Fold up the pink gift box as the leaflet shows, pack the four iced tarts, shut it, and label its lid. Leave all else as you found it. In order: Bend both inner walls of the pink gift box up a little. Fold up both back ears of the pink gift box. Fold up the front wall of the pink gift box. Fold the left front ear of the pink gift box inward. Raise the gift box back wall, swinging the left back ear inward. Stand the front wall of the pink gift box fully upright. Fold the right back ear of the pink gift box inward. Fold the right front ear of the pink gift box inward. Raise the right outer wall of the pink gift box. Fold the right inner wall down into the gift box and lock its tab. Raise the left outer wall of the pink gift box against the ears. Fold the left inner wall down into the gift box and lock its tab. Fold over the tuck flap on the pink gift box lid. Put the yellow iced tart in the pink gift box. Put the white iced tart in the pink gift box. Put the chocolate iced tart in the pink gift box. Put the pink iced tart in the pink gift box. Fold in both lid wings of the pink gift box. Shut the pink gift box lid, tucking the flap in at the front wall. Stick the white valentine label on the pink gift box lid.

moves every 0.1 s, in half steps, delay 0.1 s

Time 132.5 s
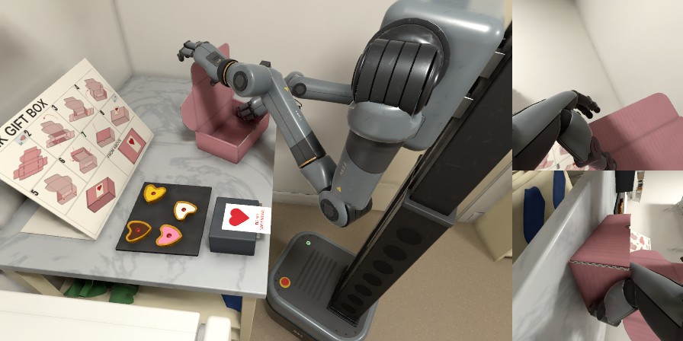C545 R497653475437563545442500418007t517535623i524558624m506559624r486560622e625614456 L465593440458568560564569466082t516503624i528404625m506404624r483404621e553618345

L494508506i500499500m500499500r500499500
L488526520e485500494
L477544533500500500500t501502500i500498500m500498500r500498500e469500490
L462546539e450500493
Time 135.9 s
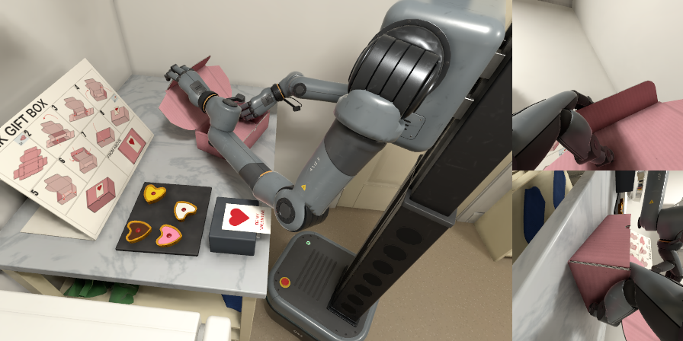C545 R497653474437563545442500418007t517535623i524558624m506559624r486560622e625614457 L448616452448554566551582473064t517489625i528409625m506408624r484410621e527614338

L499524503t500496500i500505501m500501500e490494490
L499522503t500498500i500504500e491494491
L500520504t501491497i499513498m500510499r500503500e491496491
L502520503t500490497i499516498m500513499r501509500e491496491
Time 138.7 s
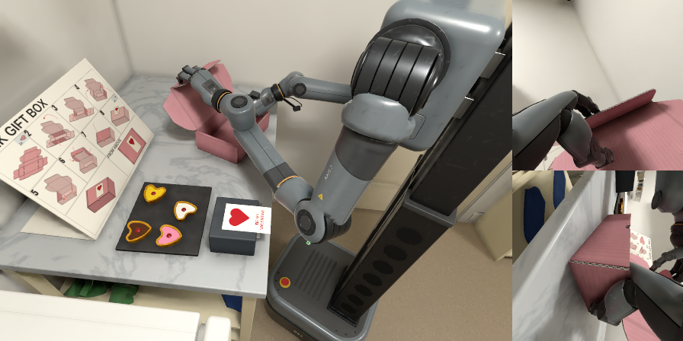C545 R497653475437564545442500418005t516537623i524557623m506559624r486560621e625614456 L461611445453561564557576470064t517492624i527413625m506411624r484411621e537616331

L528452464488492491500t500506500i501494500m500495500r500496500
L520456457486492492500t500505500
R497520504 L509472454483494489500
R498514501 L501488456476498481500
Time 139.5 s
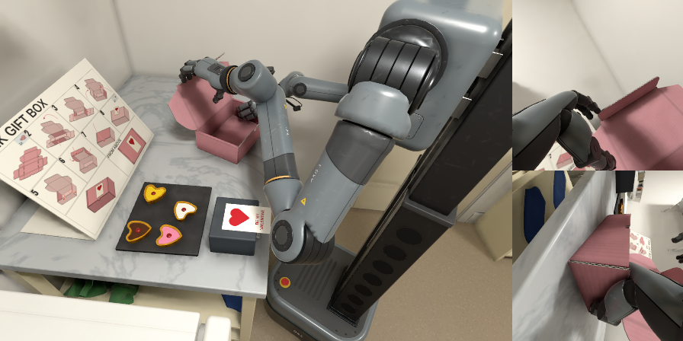C545 R497653475437563545443500418005t516537623i524557623m506559624r486560621e626614456 L468600426466585541573551455076t517499624i528407625m506407625r483407621e523606314

R496502493 L481516449471504477500
R492504490 L474518446470508480500t500501500m500499500r500499500
R490504487 L463524443472514486500
R490504487 L452534435476522493500
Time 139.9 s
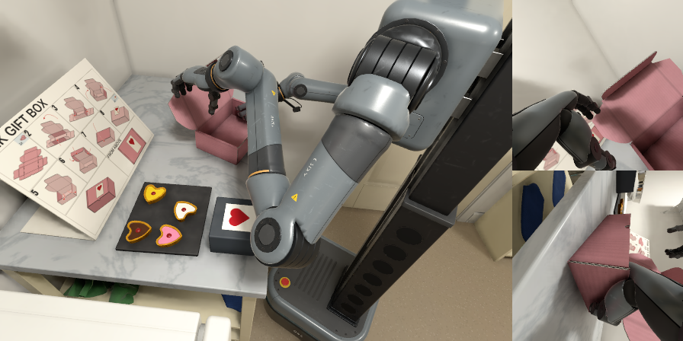C545 R496652473435561545443500418005t516537623i524557623m506559624r486560621e626614455 L465604414482596522578528443076t517500624i528407625m506407625r483407621e515598308

R491504489 L443544431478528498500
R495504491 L439546427479530500500i500499500
R497504495t503521492i499491497m500494498r500496498 L436544426481528499500
R498504497500500500500t503519493i499492497m500495498 L437542423484524500500t500501500m500499500r500499500
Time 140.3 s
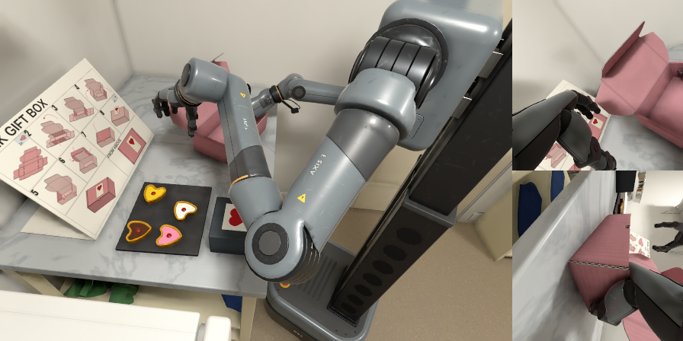C545 R495652471435561545443500418005t516537623i524557623m506559624r486560621e624615454 L453612399487599507565514426078t517500624i528407625m506406625r483406621e513586297

R499504498499500498500t501509497i500496499m500497499r500498499 L438540422487520501500
R499502498497502499500t500501500i500499500m500499500r500499500 L438538422488518500500
R500498500497502499500t500499500i500501500m500501500r500501500 L447550433488518500500t500501500i500499500m500499500r500499500
R500496500t500501500i500499500m500499500r500499500 L463566454487518501500
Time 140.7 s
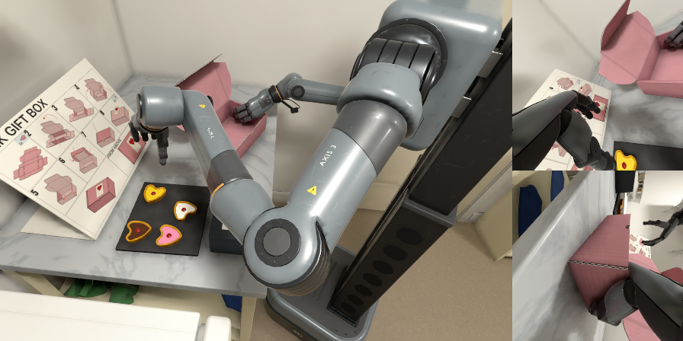C545 R495653471436563544443500418006t516536623i524557624m506559624r486560621e624615454 L440621382488599499552505415079t516501624i528406625m506405625r483405621e512576290

R501488502500500500500t500501499i500500499m500500499r500501500 L480580477489512501500t500502500i500497500m500498500r500498500
R504476500r500499500 L493586492i500498500
R511458496501496502500t500496500i501506500m500506500r500505500 L500566500
R519440489502488503500t501493500i501508501m500508500r499506500e524490519 L502530499500500500500
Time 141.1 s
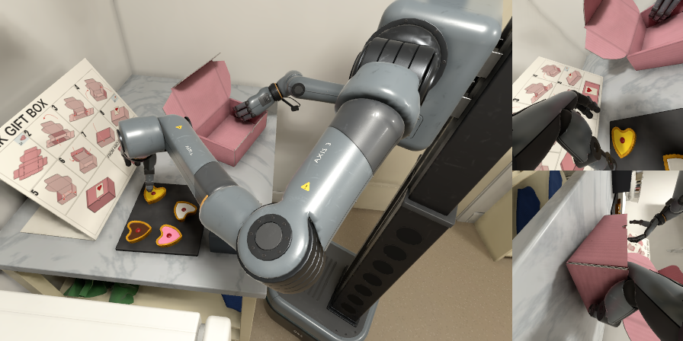C545 R495650471436563544443499418009t516534623i524557623m506560624r486561621e624615454 L434637375488599493544499410083t516503624i528403625m506404625r483404621e511577292

R525432488503484505500t501492500i501509501r499507499
R528432489503484505500t501493500i501507501m500505500r499506499
R524442494501486502500i501506501m500504501
R514454497499490498500t500497501i500505501m500504501r500503500
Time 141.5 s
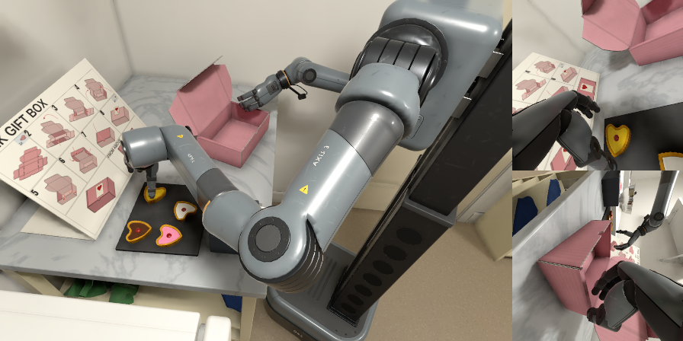C545 R500636468430560539451499413025t517526623i525567624m506568624r485568621e630612460 L434641375488599493544500410084t516504624i528403625m506403625r483403621e511579293

R510462501500492496500t500495500i501506500m500505500r500505500
R512466505499492494500t500496500m500504500e499490523
R514468508497492495500t500495500i500504500m500504500r500504500
R513470511497494495500i500503500m500504500r500503500
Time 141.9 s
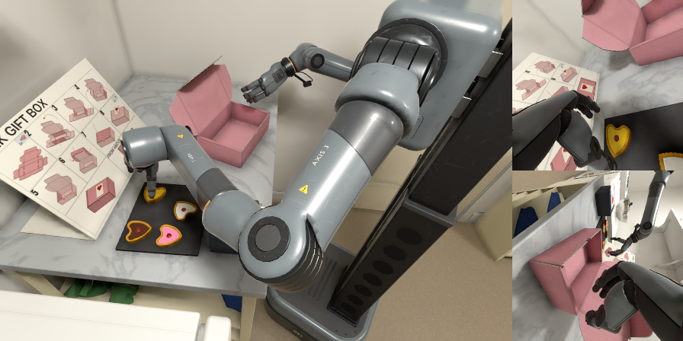C545 R503627468429562534457500410036t517521623i526573625m506573624r485574621e631609466 L434641375488599493544499410084t516504624i528403625m506403625r483403621e511579293

R516470516497494495500t500495500i500504500m500505500r500504500
R518472520497492495500t500497500i500504500m500505500r500504500
R517474523499492494500t500495500i500504500m500504500r500504500
R516476525499492494500i500503500m500504500r500504500
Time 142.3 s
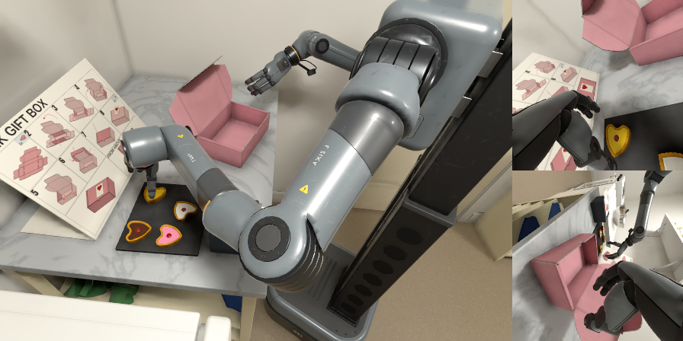C545 R506621471430566528462500407045t517516624i526578625m506578625r485578621e632606472 L434641375488599493544499410084t516504624i528403625m506403625r483403621e511579293

R518478529497492495500t500495500i500504500m500504500r500504500
R522482531497494495500t500496500m500504500r500504501
R521484534499494494500t500495500i500505500m500504500r500504500
R522484536499492494500t500495500i500503500m500504500r500503500e505486518
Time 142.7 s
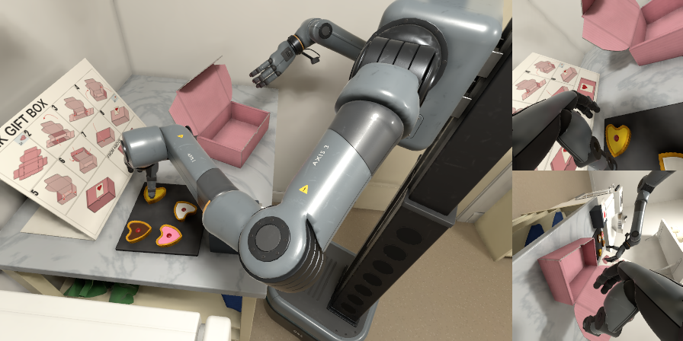C545 R511616477432569524467500406054t517512624i527582625m506583625r484582621e634601479 L434641375488599493544499410084t516504624i528403625m506403625r483403621e511579293

R522486540497492495500t500495500i500505500m500504500r500504500
R523490542497494495500t500495500m500503500
R524494544499494494500t500496500i500505500m500504500r500505500
R524496546499492494500t500491500i501509500m500509500r499509500
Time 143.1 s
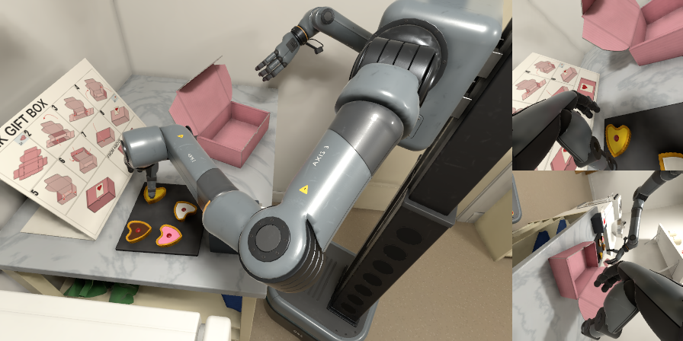C545 R516613485433572519472500404064t516506624i527587625m506587625r484587621e635598482 L434641375488599493544499410084t516504624i528403625m506403625r483403621e511579293

R518496536t500492500i501509500m500509500r499509500
R507498517499498498500
hold
Rr500501500
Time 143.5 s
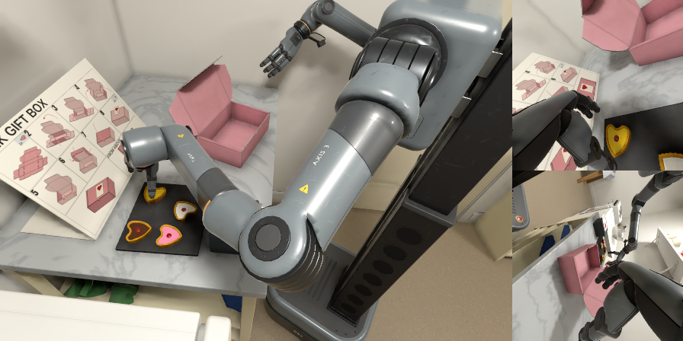C545 R519612492434574516476499403082t516497624i528596625m506596625r483596621e636595485 L434641375488599493544499410084t516504624i528403625m506403625r483403621e511579293

hold
hold
hold
L503498501
L504498500
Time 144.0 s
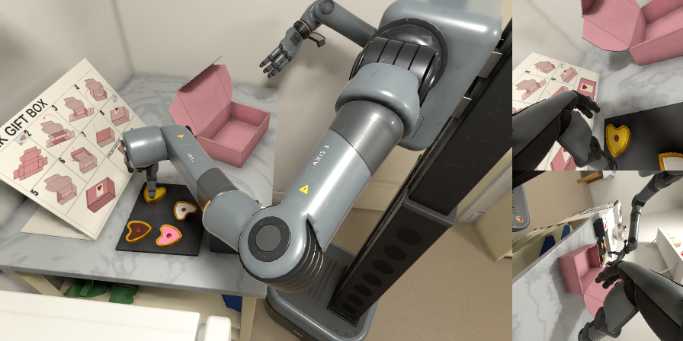C545 R519612492435574516476500403083t516497624i528597625m506597625r483597621e636595485 L434641375488599493544499410084t516504624i528403625m506403625r483403621e511579293

hold
hold
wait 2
Lt501502500i500497500m500498500r500505500
Lt501505499i501494499m500495500r502528495
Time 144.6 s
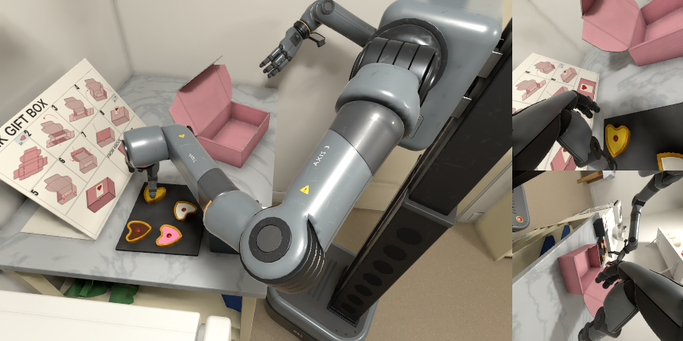C545 R519613492435574516476500403083t516497624i528597625m506597625r483597621e636595485 L435640375488599493544499410084t516504624i528403625m506403625r483403621e511579293

Lt500508499i501492499m500492500r504551474
Lt500508499i501493499m500492500r503548455
Lm500494500r502529452
hold
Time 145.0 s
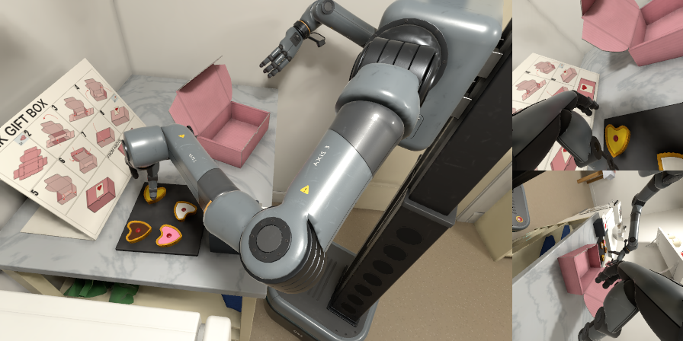C545 R519612492435574516476500403083t516497624i528597625m506597625r483597621e636595485 L435640375488599493544499410096t517512622i529394623m506395625r487456588e511579293

hold
hold
Lr500500499
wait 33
Lt500497501i500502501m500503500
Lt500498501i500501501m500502500
Lt500496502i500503501m500502500
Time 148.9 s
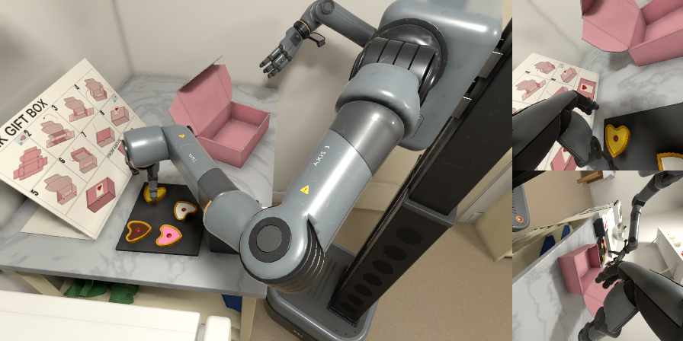C545 R519612492435574516476500403083t516497624i528597625m506597625r483597621e636595485 L435640375488599493544499410096t517513622i529395624m506394625r487460567e511579293

L501502502t500497501m500503500
L501504502t500499500m500502500
L500506500t500497501i500502500m500505500
L502506499t500494501i500501500m500501500r500500499
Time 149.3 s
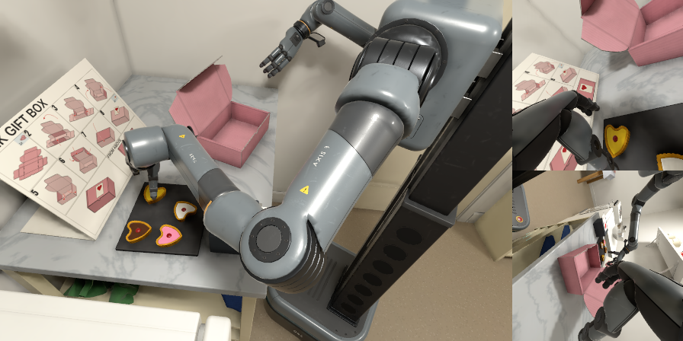C545 R519612492435574516476500403083t516497624i528597625m506597625r483597621e636595485 L435641375488599493544499410095t517509623i529399625m506397625r487460567e511579293

L502508499t500496501m500501500
L503510501t500495500i500500499m500505500
L500510500t500497500i500499499m500505500
L500512500i500501498r500500501
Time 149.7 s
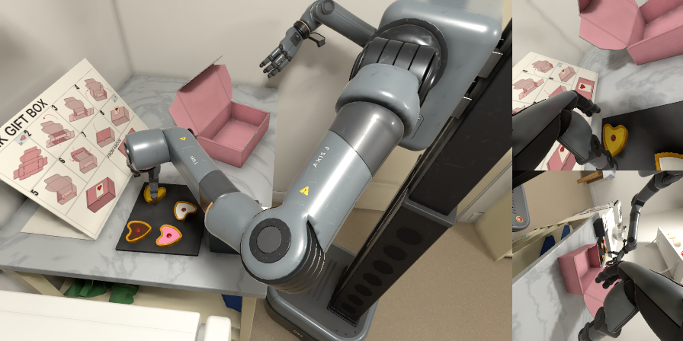C545 R519612492435574516476500403083t516497624i528597625m506597625r483597621e636595485 L435643375488599493544499410086t517504624i528404626m506399625r487460566e512580293

L500514500t500497500i500502498m500505500
L501516502i500504498m500505500
L500518500t500497500i500499499m500505500
L500522500t499497500i500502500m500504500
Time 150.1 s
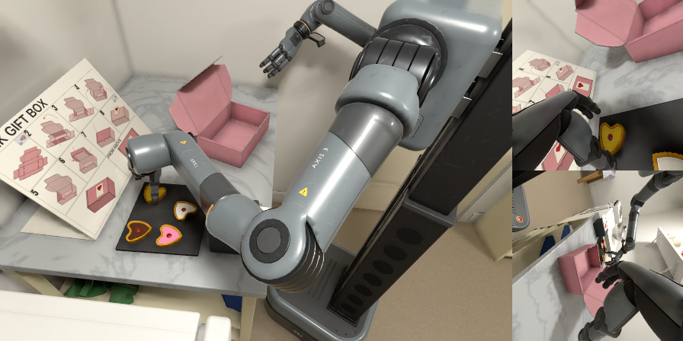C545 R519612492435574516476500403083t516497624i528597625m506597625r483597621e636595485 L435646375488599493544499410076t517500624i528408625m506406625r487460567e512581294

L500530500m500502500
L501536502t499500500i500501500r500500499
L500526500t500497500i500502500m500502500r500500497
Lt500501500i500499500m500500499r500500499
